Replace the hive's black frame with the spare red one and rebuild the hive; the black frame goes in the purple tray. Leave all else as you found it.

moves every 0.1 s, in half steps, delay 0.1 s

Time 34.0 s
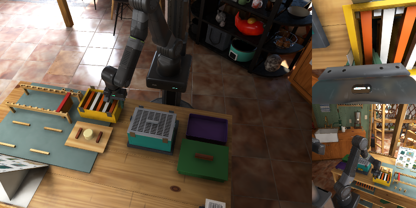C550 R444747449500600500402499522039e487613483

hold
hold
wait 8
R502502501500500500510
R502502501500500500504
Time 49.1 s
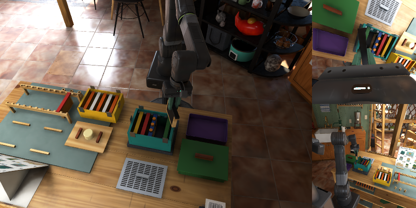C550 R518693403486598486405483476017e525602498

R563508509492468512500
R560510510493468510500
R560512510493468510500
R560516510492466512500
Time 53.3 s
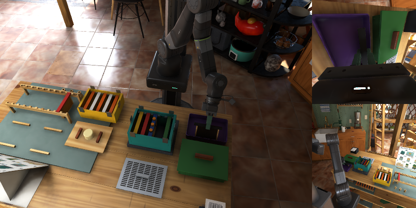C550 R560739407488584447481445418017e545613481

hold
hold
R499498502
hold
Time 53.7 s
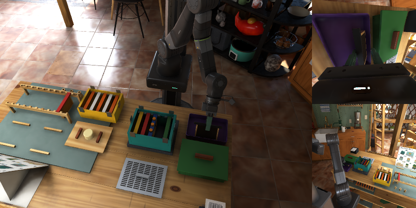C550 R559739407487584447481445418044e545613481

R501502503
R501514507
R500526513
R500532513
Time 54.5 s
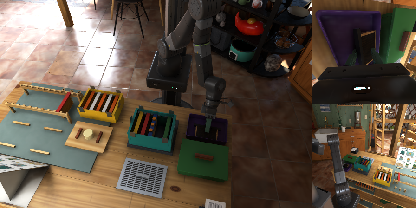C550 R560748410487584447481445418044e547617474

R500502513
hold
R499502502
hold
hold
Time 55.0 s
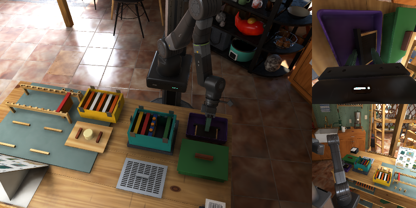C550 R561748411487584447481445419043e547617475

R499468502
R497432501
R492408503501506498500
R484402505503514495500
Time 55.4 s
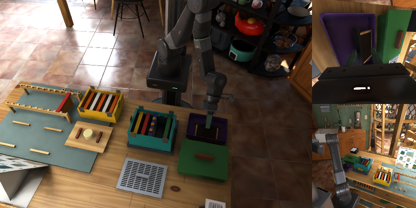C550 R560736411487584447479446419044e545610486

R464406509504520493500
R442412514505524494500
R422424517506524492500
R408438519506524492500
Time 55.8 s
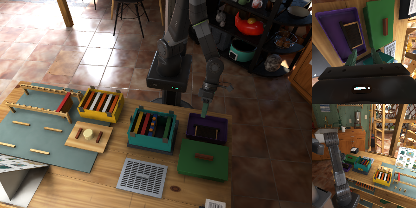C550 R549717414485587453463451421044e534602502

R397452518505524494500
R393464518505524494500
R390474519506526492500
R390480519506526492500
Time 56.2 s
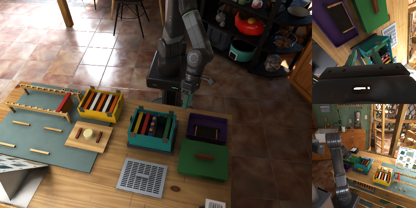C550 R526708418483590460446457428044e524599513

R387484520505524494500
R387488522505524494500
R387494520505526494500
R387498520505526494500
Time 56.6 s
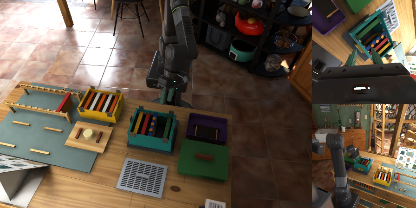C550 R499706423482593467429465439044e519598517

R386500519505526494500
R386500519505524494500
R387502520505524494500
R387506522507526495500
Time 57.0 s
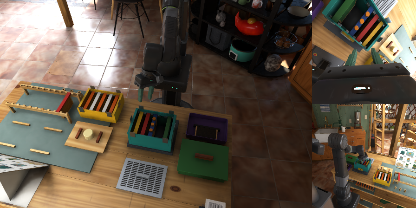C550 R477706427483595473419471449044e515599514

R387508522507526495500
R387508520506524492500
R389508521506524492500
R388510523507526495500
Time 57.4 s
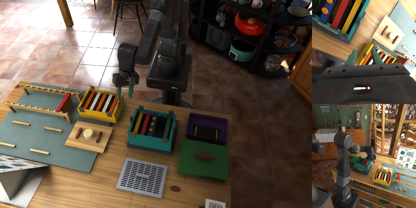C550 R453708431485597480409479464044e507601505

R388510523507526495500
R389508521505524494500
R389508521505524494500
R391510522505524494500
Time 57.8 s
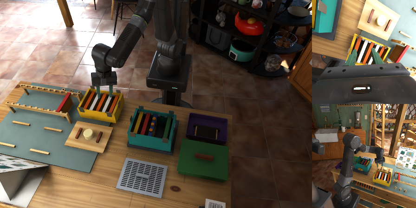C550 R425710436488599488402486483044e495605497

R394510521506524492500
R394510521506524492500
R394510521505524494500
R394510521505524494500
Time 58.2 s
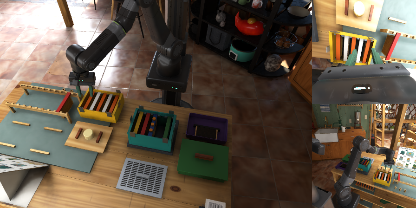C550 R404712440493600493400493499044e478613490

R396512520505524494500
R396514520505524494500
R406516518505522494500
R420518516504518496500
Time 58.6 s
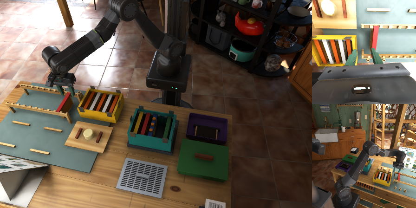C550 R381716444498600499401499516044e460625484

R450522511502512496500
R479526505501506498500
R496522503
R500514500
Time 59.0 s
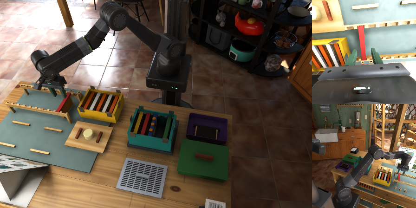C550 R374721446500600500402500522044e453632482

R502506501
hold
hold
hold
hold
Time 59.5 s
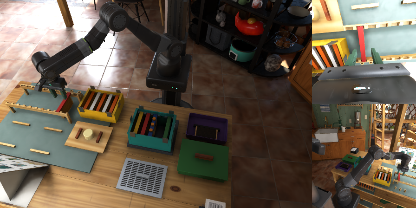C550 R374722446500600500402500522044e453632482

hold
R504498502
R506498501
R506498501
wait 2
R508524497
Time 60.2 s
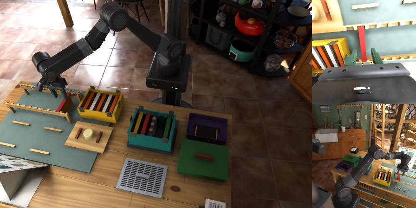C550 R374722445500600500402500522044e454632482

R510548494500502500500
R507548495
R504534500
R503518504
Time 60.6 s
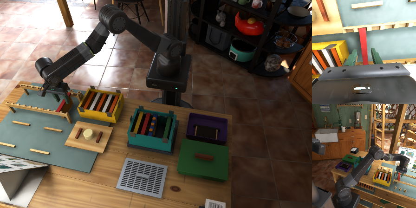C550 R376732444500600500403500523044e452635480

hold
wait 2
R502498501500500500460
R502498501500500500460
R504498502499500502460
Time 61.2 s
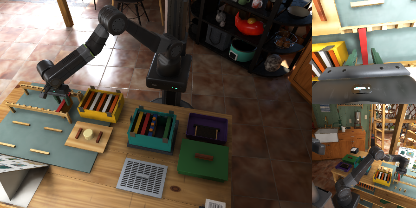C550 R375733444500600500403500523044e452635480

hold
R504496502500500500500
R502498501500500500477
R504498502500500500500
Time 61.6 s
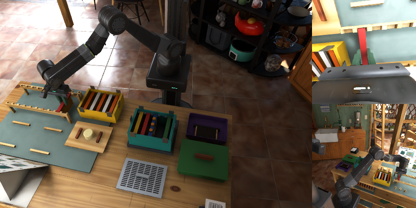C550 R375733444500600500403500523017e452634480

R504498502
R504486502
R504464502
R504436502
R502412501
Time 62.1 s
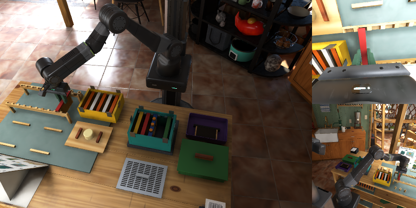C550 R376726444500600500403500523017e454632481

R502402501
R504408500
R521418495
R549432486
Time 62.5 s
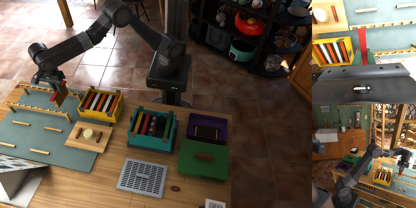C550 R377706444500600500403500523017e459627484

R576444477
R590456471
R598466468
R601474467
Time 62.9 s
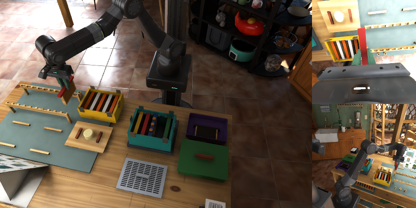C550 R398695436499600500403499523017e473617486

R603480468
R603482468
R604484466
R604486466
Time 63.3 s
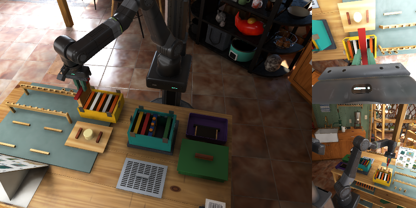C550 R421692429499600500403499523017e486610489

R603488468
R603488468
R605490467
R605492467
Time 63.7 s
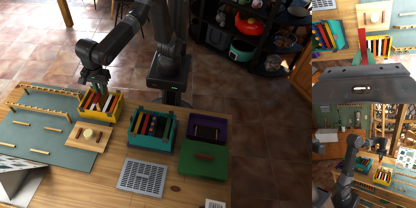C550 R441690422499600500403499523017e497606491

R604492466
R601492467
R603494468
R603494468
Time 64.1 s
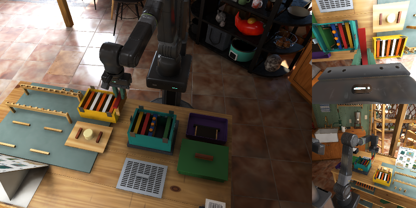C550 R463689414499600500403499523017e506604492

R604494466
R602496466
R601504467
R598518468
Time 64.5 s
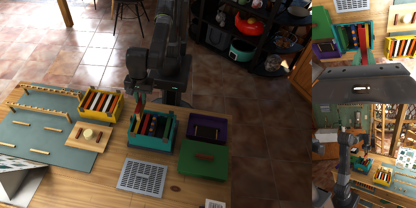C550 R486689406499600500403499523017e513604491

R585542473
R563568480
R538588490
R515598496
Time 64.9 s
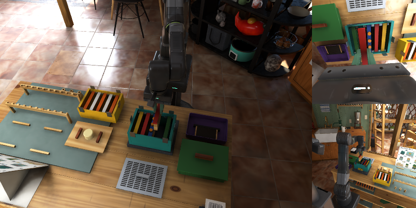C550 R501703401499600500403499523017e517607484

R504592500
R499572502
R498546504
R498524504
